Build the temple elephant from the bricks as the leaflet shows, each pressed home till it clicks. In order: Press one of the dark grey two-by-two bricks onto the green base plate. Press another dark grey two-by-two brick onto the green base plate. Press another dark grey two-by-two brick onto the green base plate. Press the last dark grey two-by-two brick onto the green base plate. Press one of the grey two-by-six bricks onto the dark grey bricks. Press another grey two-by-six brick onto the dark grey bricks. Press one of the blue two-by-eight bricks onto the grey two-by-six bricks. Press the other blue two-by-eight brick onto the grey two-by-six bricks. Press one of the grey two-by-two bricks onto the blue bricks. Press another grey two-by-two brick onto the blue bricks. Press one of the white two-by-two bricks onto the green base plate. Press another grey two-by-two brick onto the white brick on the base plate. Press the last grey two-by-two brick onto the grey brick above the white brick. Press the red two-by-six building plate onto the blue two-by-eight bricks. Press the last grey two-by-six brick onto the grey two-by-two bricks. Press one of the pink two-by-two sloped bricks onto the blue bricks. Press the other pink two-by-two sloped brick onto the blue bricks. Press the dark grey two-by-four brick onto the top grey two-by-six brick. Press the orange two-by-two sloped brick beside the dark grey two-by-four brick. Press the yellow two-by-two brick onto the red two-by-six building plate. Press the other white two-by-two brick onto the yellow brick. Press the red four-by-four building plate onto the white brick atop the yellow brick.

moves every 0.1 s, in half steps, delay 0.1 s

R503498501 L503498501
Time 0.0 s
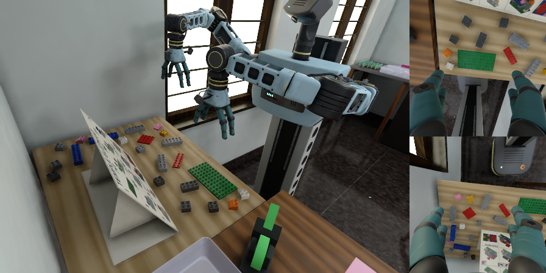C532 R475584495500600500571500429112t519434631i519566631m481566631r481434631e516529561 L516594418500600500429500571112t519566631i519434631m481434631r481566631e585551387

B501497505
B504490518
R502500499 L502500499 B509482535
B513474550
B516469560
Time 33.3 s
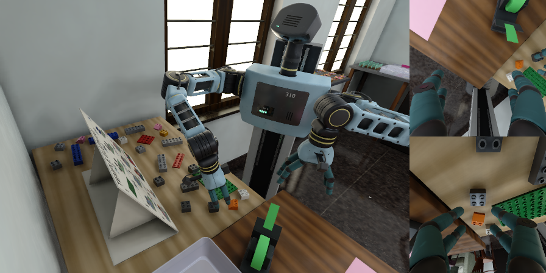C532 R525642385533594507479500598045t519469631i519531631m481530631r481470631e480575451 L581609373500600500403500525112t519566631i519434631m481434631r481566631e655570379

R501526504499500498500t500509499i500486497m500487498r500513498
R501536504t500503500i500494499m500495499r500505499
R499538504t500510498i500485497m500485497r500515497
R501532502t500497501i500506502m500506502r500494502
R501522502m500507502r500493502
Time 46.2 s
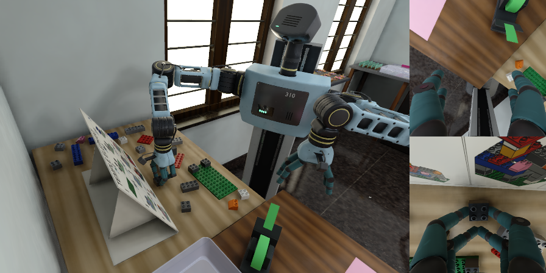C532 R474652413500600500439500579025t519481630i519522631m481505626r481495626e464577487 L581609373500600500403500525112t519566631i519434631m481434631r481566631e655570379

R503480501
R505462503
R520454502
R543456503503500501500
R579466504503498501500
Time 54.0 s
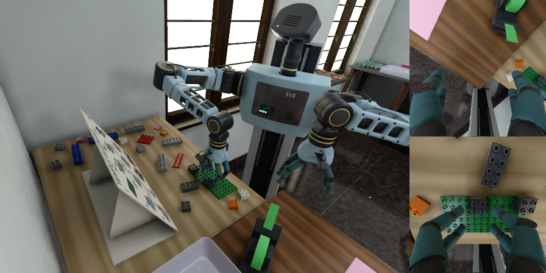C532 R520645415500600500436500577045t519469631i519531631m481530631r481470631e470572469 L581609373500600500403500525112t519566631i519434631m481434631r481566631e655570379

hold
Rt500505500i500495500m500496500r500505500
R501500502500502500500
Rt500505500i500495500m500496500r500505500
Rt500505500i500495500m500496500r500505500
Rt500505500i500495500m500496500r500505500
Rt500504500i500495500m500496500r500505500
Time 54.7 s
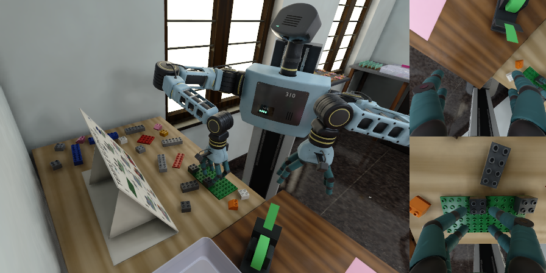C532 R520645415500600501436499577036t519474631i519526631m481527631r481475631e470572469 L581609373500600500403500525112t519566631i519434631m481434631r481566631e655570379

Rt500504500i500495500m500496500r500505500
Rt500504500i500495500m500496500r500505500
Rt500504500i500495500m500496500r500505500
Rt500504500i500495500m500496500r500505500
Rt500504500i500495500m500496500r500505500
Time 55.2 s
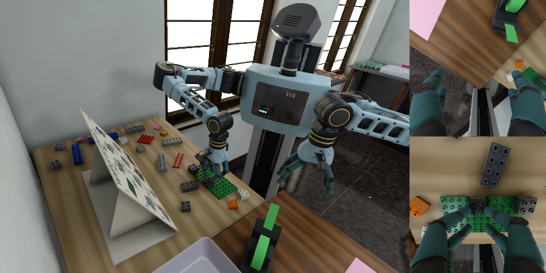C532 R520645415500600501436499577020t519482631i519518631m481520631r481482631e470572469 L581609373500600500403500525112t519566631i519434631m481434631r481566631e655570379

Rt500504500i500495500m500496500r500505500
Rt500504500i500495500m500496500r500505500
Rt500504500i500495500m500496500r500505500
Rt500504500i500495500m500496500r500505500
Rt500504500i500495500m500501500r500505500
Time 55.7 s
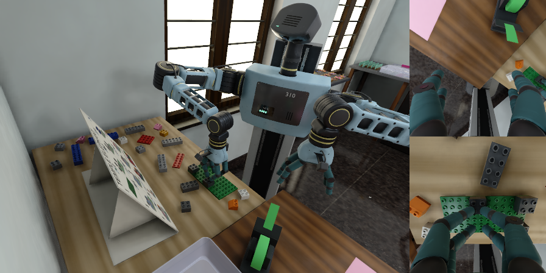C532 R520645415500600501436499577007t519488631i519511631m481515631r481490631e470572469 L581609373500600500403500525112t519566631i519434631m481434631r481566631e655570379

R500500500t500504500i500495500r500505500
R500504500t500504500i500496500
R501510502t500504500i500497500
R501512502t500506497i500490495m500490497r500509495
R501516502t500514492i500478487m500477490r500521487
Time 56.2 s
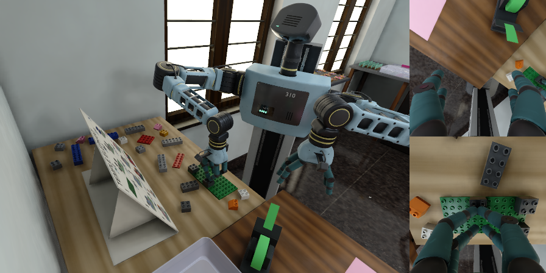C532 R520645415500600501436499577000t519493631i519507632m481515631r481495631e470572468 L581609373500600500403500525112t519566631i519434631m481434631r481566631e655570379

R501518502t500521487i500467477m500467481r500530478
R501522502t500522486i500466475m500468479r500530477
R499524504
R497526505t500520488
hold
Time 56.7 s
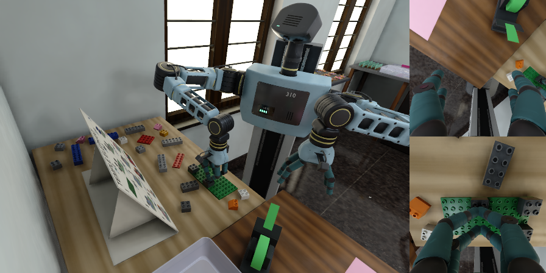C532 R521646414499600499436500577000t519496628i519505631m481510629r481500629e470573468 L581609373500600500403500525112t519566631i519434631m481434631r481566631e655570379

Rt500519489
Rt500498504i500499501m500499502r500496503
hold
hold
R499512504502500499500t500499503i500498500m500495500r500499500
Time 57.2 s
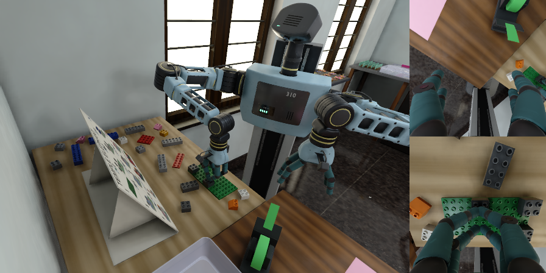C532 R521646414499600498436500577000t518497629i519506631m481511631r481496631e470573468 L581609373500600500403500525112t519566631i519434631m481434631r481566631e655570379

R501500502500502500500m500494499
R501492502t500503499i500487494m500487494r500512494
R501486502t500513492i500472484m500474485r500525484e502488499
R501480502t500522485i500462472m500465474r500535473
R501476502
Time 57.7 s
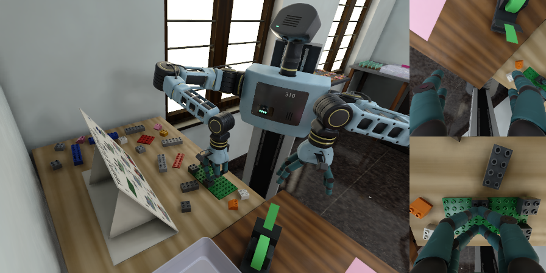C532 R521645414498600498437500577000t518496630i519506632m481507631r481497631e470572468 L580609373500600501403500525112t519566631i519434631m481434631r481566631e655570379

R501482502m500466475
hold
hold
hold
R492496488501504497500t500519488i500466474m500469477r500531476
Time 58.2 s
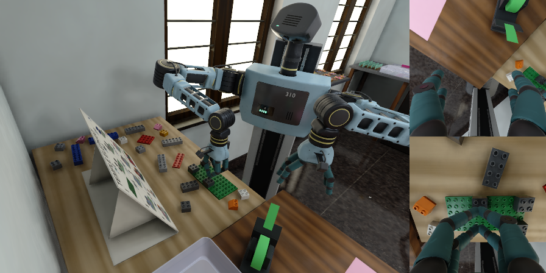C532 R521642414499600498437500577000t518496629i519505632m481506631r481497631e470570468 L581609373500600500403500525112t519566631i519434631m481434631r481566631e655570379

R483492472503510497500t500505495i500482487m500484488r500515488
R469488449506520492500t500484501i500510498m500510499r500487499
R457486430507530489500t500477501i500527500m500526501r500471501
R446484410509542482500t500474502i500528502m500526502r500472502
R439484400510550480500t500484501m500519501
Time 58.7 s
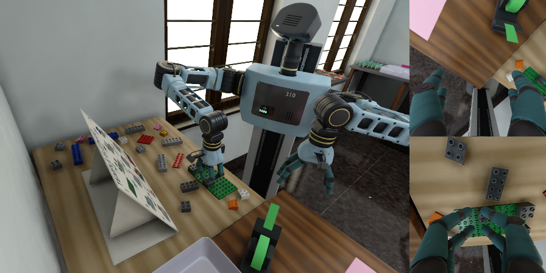C532 R516640406503600502445500584012t518484630i519512630m481514630r481487630e471571466 L581609373500600500403500525112t519566631i519434631m481434631r481566631e655570379

R439486402510550478500i500509500m500508500r500491500
R445492413507542481500r500497500
R459506436502530487500
R474518458500518494500t500501500i500499500m500499500r500501500
R487524479499510498500
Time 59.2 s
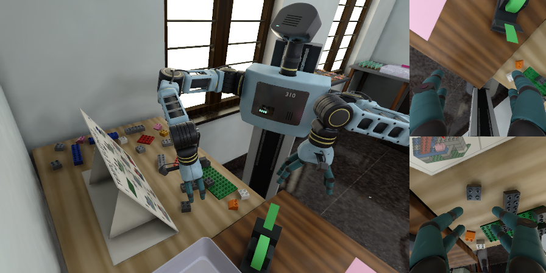C532 R503639385520598505476500597048t518468631i519532631m481532631r481468631e475574457 L581609373500600500403500525112t519566631i519434631m481434631r481566631e655570379

R496522493
R498516501t500501500m500499500r500501500
hold
R501502502
hold
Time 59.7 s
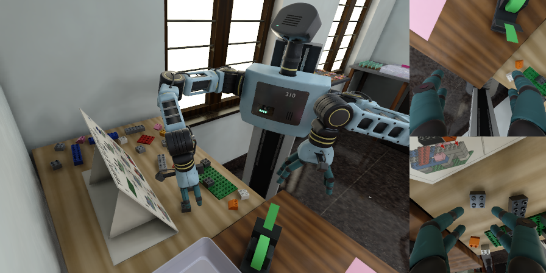C532 R502642383520598505479500598046t518469631i519531631m481531631r481469631e476577456 L581609373500600500403500525112t519566631i519434631m481434631r481566631e655570379

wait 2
R501510502i500498500m500499500r500501500
R501524502t500506499i500491498m500491498r500509498
R501534502t500501500i500498500m500499500r500501500
R501536502t500507499i500489498m500489498r500511498
R501530502t500499501i500502501m500502501r500498501
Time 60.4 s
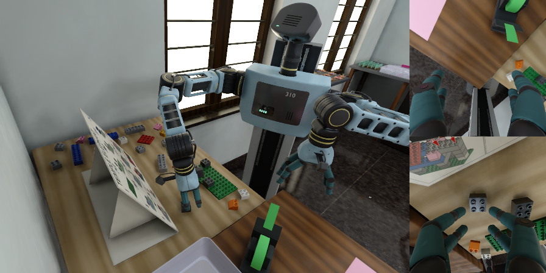C532 R502646383520598505479500598038t518472631i519526631m481527630r481473630e477578455 L581609373500600500403500525112t519566631i519434631m481434631r481566631e655570379

R501520502e503504495
Ri500505501
R501504504t500499500i500503500
Rr500499500
R501500502
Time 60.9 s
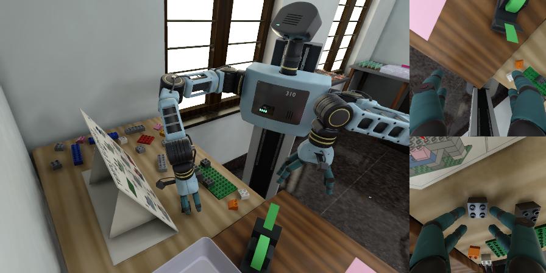C532 R502650383520598505479500598040t518472631i519528631m481528631r481472631e477579455 L581609373500600500403500525112t519566631i519434631m481434631r481566631e655569379

L501498502
Rt500506500i500494500m500494500r500507500
Rt500512500i500488500m500488500r500513500
Rt500512500i500488500m500488500
Rt500502499i500496499m500496499r500504499
Rt500510495i500483493m500486494r500514494
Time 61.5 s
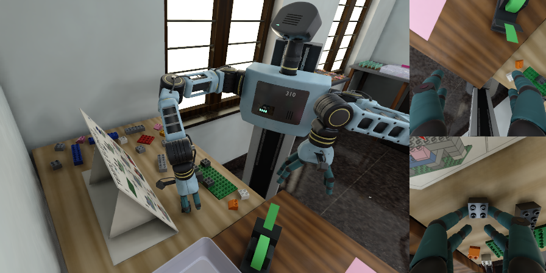C532 R502650383520598504479500598027t518479632i519523632m481518631r481482631e477580455 L581609373500600500403500525112t519566631i519434631m481434631r481566631e655569379

Rt500519491i500469485m500475486r500525486
Rt500524489i500464480m500470482r500530482
Rm500480487r500520487
Rt500525489i500462479m500480488r500520488
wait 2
R501478502
R504456505500498500500
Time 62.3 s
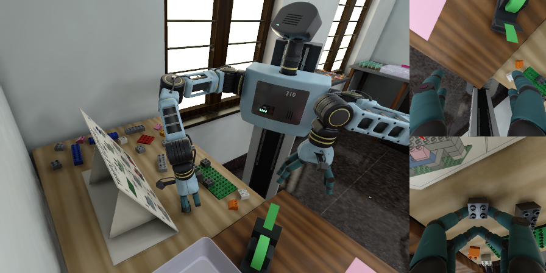C532 R502650383520598504479500598025t518480630i519521631m481505625r481495626e477580455 L581609373500600500403500525112t519566631i519434631m481434631r481566631e655569379

R512440519500494500500
R527438538500486500500
R550450570500476500500
R571466599503468501500
R586486620503460501500e476486543
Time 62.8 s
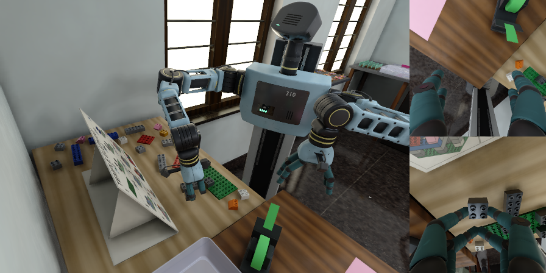C532 R505641387520598505474500597025t518480630i519521631m481505625r481495626e474575459 L581609373500600501403500525112t519566631i519434631m481434631r481566631e655569379

R593500628503454501500e484486535
R593512628504454501500
R587518623504458501500
R572526601504468501500
R553532575504478499500
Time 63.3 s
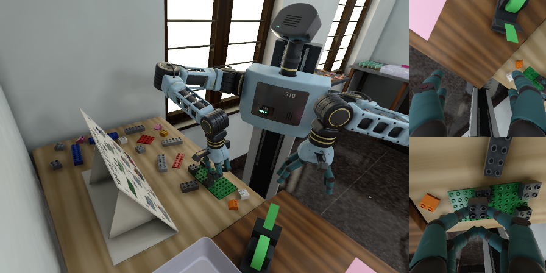C532 R524639413515598511446499584025t518480630i519521631m481505626r481495626e470572467 L581609373500600501403500525112t519566631i519434631m481434631r481566631e655570379

R531536545
R515532522
R505520509
hold
R501502502
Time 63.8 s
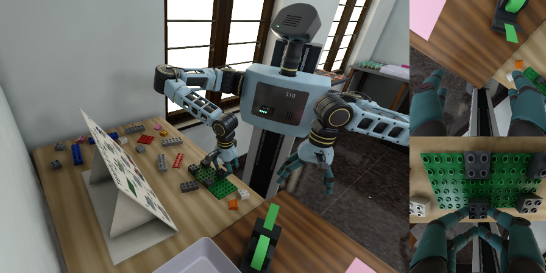C532 R533646425514598515436497577025t518480630i519521631m481505626r481495626e470575467 L581609373500600501403500525112t519566631i519434631m481434631r481566631e655570379

hold
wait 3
R500502500
R502506499
R502508499
R501506502
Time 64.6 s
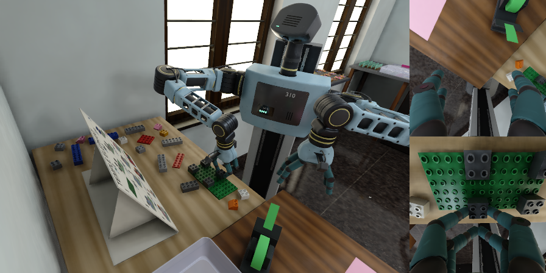C532 R533647425514598515436498577025t518480630i519521631m481505626r481495626e470575467 L581609373500600500403500525112t519566631i519434631m481434631r481566631e655570379

R501504502
R501504502
R501504502
hold
hold
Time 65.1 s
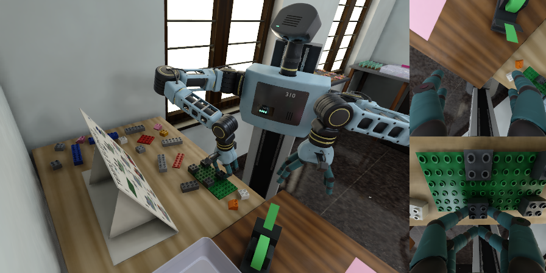C532 R533648425514598515436498577025t518480630i519521631m481505626r481495626e470576466 L581609373500600500403500525112t519566631i519434631m481434631r481566631e655570379

R501500502
R501498502
hold
R501498504
hold
R501500502
R501502502
R501504502
hold
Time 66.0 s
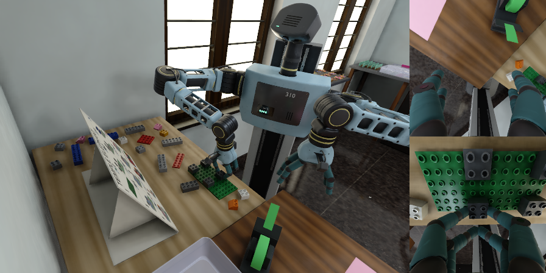C532 R533648425514598515436498577025t518480630i519521631m481505626r481495626e470576466 L581609373500600500403500525112t519566631i519434631m481434631r481566631e655570379

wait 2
R501506502
R501508502
R501512502
R501514502
R499516503500500500500
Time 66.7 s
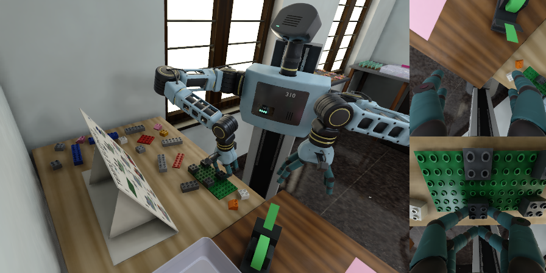C532 R533649425514598515436498577025t518480630i519521631m481505626r481495626e470576466 L581609373500600500403500525112t519566631i519434631m481434631r481566631e655570379

R501516502
R501516502
hold
hold
R501506502500500500500t500513496i500479493m500490495r500510495
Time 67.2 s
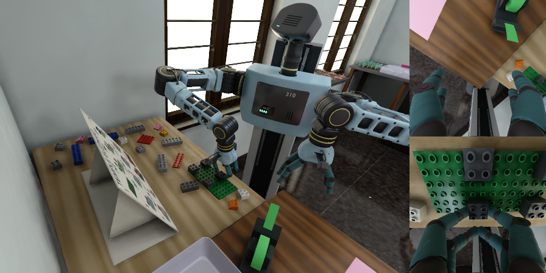C532 R533650425513598514436497577024t518481630i519521631m481505626r481495626e470576466 L581609373500600500403500525112t519566631i519434631m481434631r481566631e655570379

R501500502t500499500i500499500m500499500r500499500
R501498502t500498500i500502500m500502500r500498500
R501496502499500498500t500496500i500504500m500504500r500496500
R501484502t500490500i500509499m500515502r500485502
R497468503500504500500t500489501i500510500m500518504r500482504
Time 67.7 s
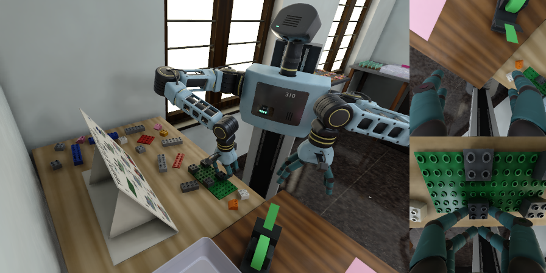C532 R533649425513598514436498577032t518477630i519525631m481509626r481491626e470576466 L581609373500600501403500525112t519566631i519434631m481434631r481566631e655570379

R480462504498514501500t500494501i500504500m500517504r500483504
R458462507498528501500t500499501m500512503r500488503
R432466509497548503500e472486576
R411472511497566505500m500504500e471490593
R403478512498578507500m500503500r500498500e475498598
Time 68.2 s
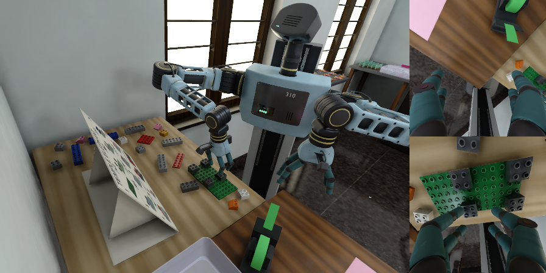C532 R525642426514599509453499588045t518469631i519531631m481528631r481472631e467574475 L581609373500600501403500525112t519566631i519434631m481434631r481566631e655570379

R404482514499586509500r500498500e482506594
R407484513499588509500e489506585
R412486513499590509500
R414488513501590510500
R414490515503590510500
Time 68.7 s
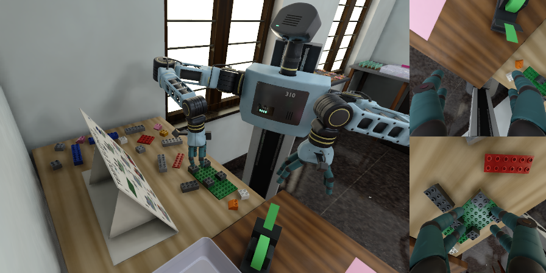C532 R506638428512599500510499600045t518470631i519531631m481530631r481470631e464574496 L581609373500600501403500525112t519566631i519434631m481434631r481566631e655570379

R413492517503590510500
R412492520505590509500
R409492525505590509500
R407494530507588508500
R408502533506582506500
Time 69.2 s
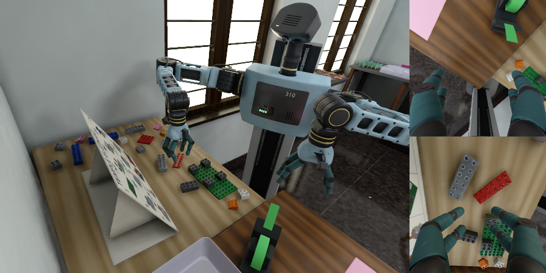C532 R484636433504600496576499565045t518470631i519531631m481530631r481470631e465577508 L581609373500600501403500525112t519566631i519434631m481434631r481566631e655570379

R415512535506570506500
R436524531506552505500
R460532521503534503500
R482534510503518501500
R493528504
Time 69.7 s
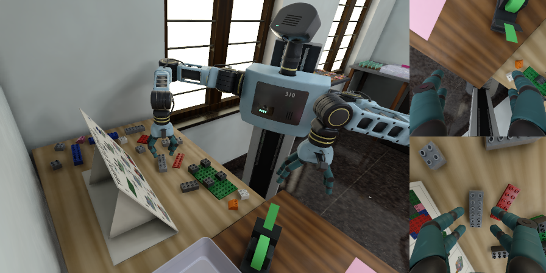C532 R469640439501600499596499529045t518470631i519531631m481530631r481470631e466580516 L580609373500600500403500525112t519566631i519434631m481434631r481566631e655570379

R499518503501502502500
hold
R503500501
hold
hold
hold
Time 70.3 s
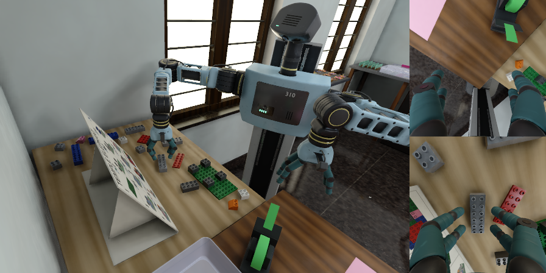C532 R468644439500600500597500525045t518470631i519531631m481530631r481470631e466580516 L581609373500600500403500525112t519566631i519434631m481434631r481566631e655570379

hold
R502498499
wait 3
R503512503t500503500i500496500m500497500r500504500
R503526503t500508498i500489498m500489498r500512498
R503536503500502500500t500504499i500495499m500495499r500505499
R503538501t500499500i500501500m500501500r500498500
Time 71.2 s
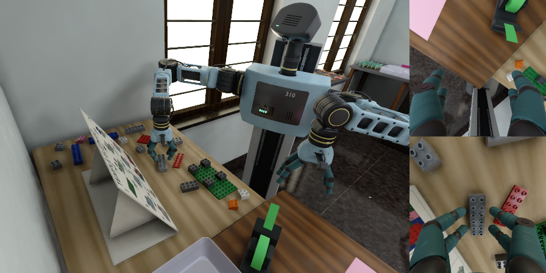C532 R469646439500600500597500525034t518474630i519525630m481525630r481476630e466581516 L581609373500600500403500525112t519566631i519434631m481434631r481566631e655570379

R503532501m500505501
R503522501i500504501
R503510501m500502501
hold
hold
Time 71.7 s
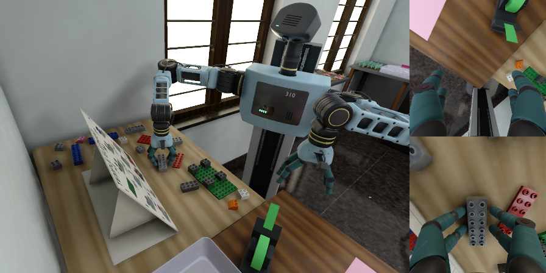C532 R469652439500600500597500525040t518472631i519528631m481529631r481472631e466581515 L580609373500600500403500525112t519566631i519434631m481434631r481566631e655570379

hold
Rt500511500i500489500m500488500r500511500
Rt500506499i500491498m500490498r500509498
Rt500503500i500497500m500496500r500503500
Rt500502499i500496499m500496499r500503499
Rt500513496i500482494m500482494r500518494
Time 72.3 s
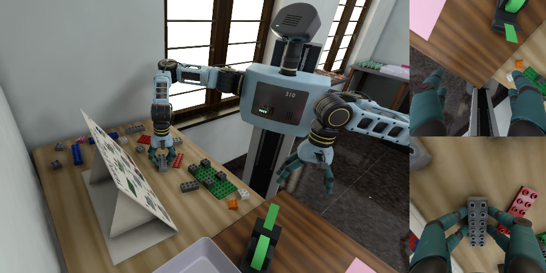C532 R469652440500600500597500525030t518477631i519523631m481523631r481477631e466581515 L581609373500600500403500525112t519566631i519434631m481434631r481566631e655570379

Rt500522492i500468486m500468486r500532486
Rt500525489i500464481m500464480r500536481
hold
Rr500535482
Rt500523490i500464481
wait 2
R503480501
R504462501500496500500
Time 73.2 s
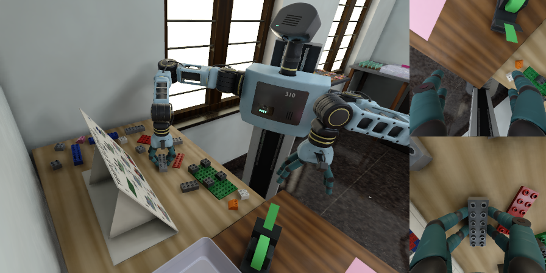C532 R469652440500600500597500525025t518480630i519521630m481521631r481479630e466581515 L580609373500600500403500525112t519566631i519434631m481434631r481566631e655570379

R515452500500480500500
R527456498500462500500
R542464495500438500500
R554472493500422500500
R561478493500410500500
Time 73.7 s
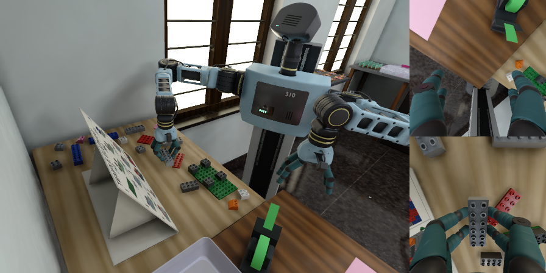C532 R474643439500600500587500549025t518480630i519521630m481521631r481479630e466580515 L581609373500600500403500525112t519566631i519434631m481434631r481566631e655570379

R561484493502408499500e497488476
R559488494502406499500e496486474
R557488494502406499500e497484471
R555490495500406500500
R554490493500406500500
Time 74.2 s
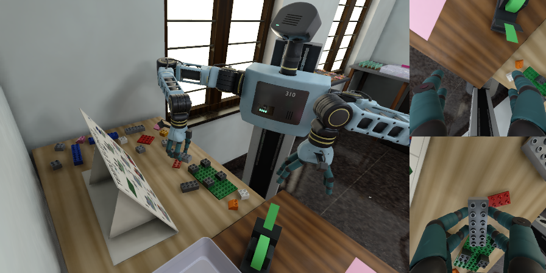C532 R485640437500600501540499591025t518480630i519521630m481521631r481479630e465578510 L581609373500600500403500525112t519566631i519434631m481434631r481566631e655569379

R557492494499406498500
R559492494501406497500
R563496495502406499500
R565498492500410500500
R557508494500424500500e500484454
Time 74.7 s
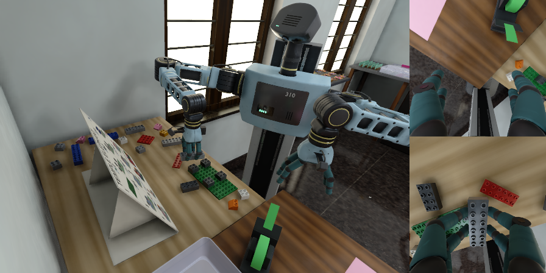C532 R498639435500600501470499595025t518480630i519521630m481521631r481479630e464576503 L581609373500600500403500525112t519566631i519434631m481434631r481566631e655570379

R545518496499444498500e501492462
R527524500499468498500e502498474
R513524500499486498500
R503518501500496500500
hold
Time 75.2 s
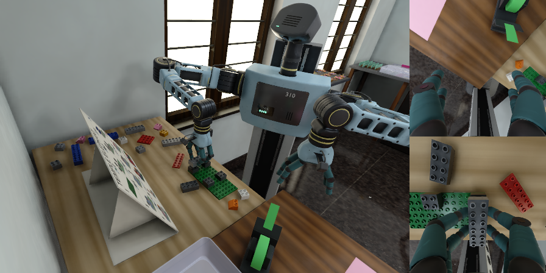C532 R506643434499600501435499576025t518480630i519521630m481521631r481479630e464575495 L581609373500600500403500525112t519566631i519434631m481434631r481566631e655570379

hold
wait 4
R501500502
R501504502499502498500
R501506502
hold
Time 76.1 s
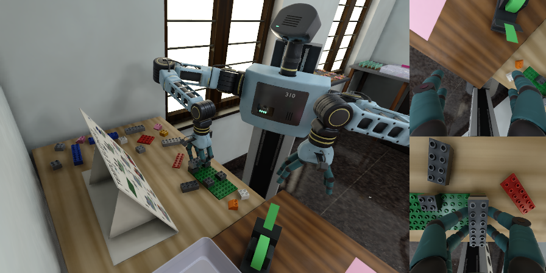C532 R506644434500600501435499576025t518480630i519521630m481521631r481479630e464575495 L581609373500600500403500525112t519566631i519434631m481434631r481566631e655570379

R503504501
R503504501
hold
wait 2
R501506502
R501512502
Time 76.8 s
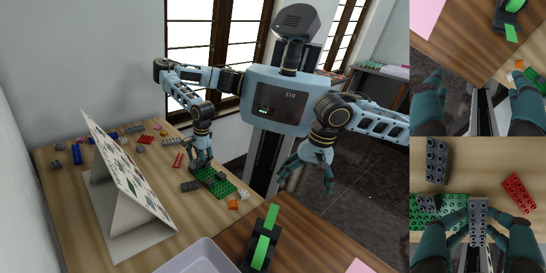C532 R506645434500600501436499576025t518480630i519521630m481521631r481479630e464575495 L581609373500600500403500525112t519566631i519434631m481434631r481566631e655570379

R501516502
R501520502
R501524502
R501526502
R501524502
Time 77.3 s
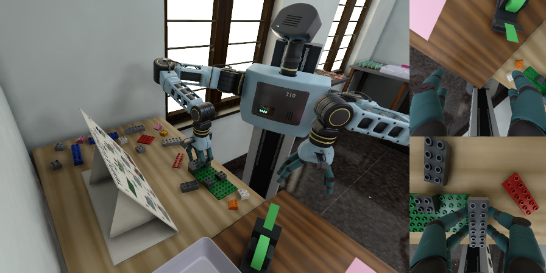C532 R506646434500600501436499576025t518480630i519521630m481520630r481479630e463576495 L581609373500600500403500525112t519566631i519434631m481434631r481566631e655570379

hold
hold
R501510502500500500500t500517493i500472487m500472487r500527488
R501500502t500506498i500490497m500490497r500510497
R501498502t500499500i500501500m500501500r500499500
R501496502t500497500i500503500m500503500r500497500
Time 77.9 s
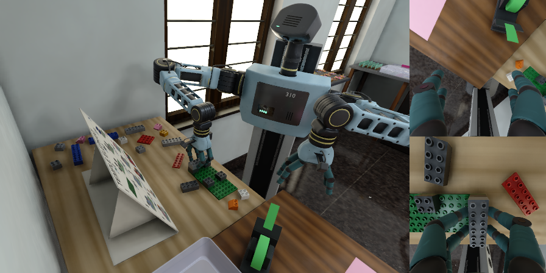C532 R506646434500600501436499577026t518480630i519522630m481521630r481479630e463576495 L581609373500600501403500525112t519566631i519434631m481434631r481566631e655570379

R501480504t500495500i500504500m500504500r500495500
R497460505t500492500i500507500m500507500r500492500
R478440517t500493501
R453432532500502500500r500495500
R423438554500504500500r500498501
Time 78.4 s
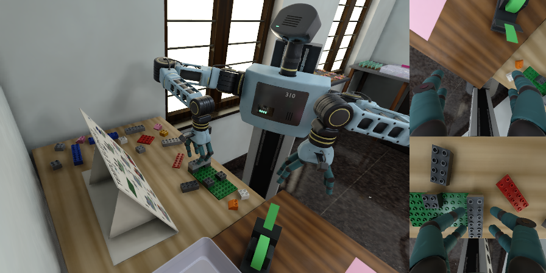C532 R505640435500600500436500576041t518472630i519529631m481528630r481472630e464575498 L581609373500600500403500525112t519566631i519434631m481434631r481566631e655570379

R397450571m500501501
R381464582500504500500
R375474588503504501500
R373484591503506501500
R375492594e553544588
